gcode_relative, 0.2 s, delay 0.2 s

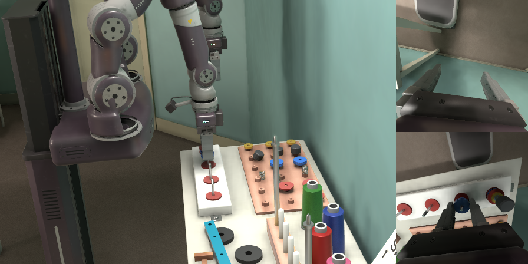R 288 -135 52, -1 0 -100, 2 100 0, 36. L 357 315 121, 0 0 -100, 0 100 0, 94. Base. Camera 198 -1622 776, 4 91 -41, 99 -8 -7

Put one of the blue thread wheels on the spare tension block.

T1 G91 G1 X0.0 Y0.6 Z-4.4 A-0.2 B-0.2 C0.0 S50.5
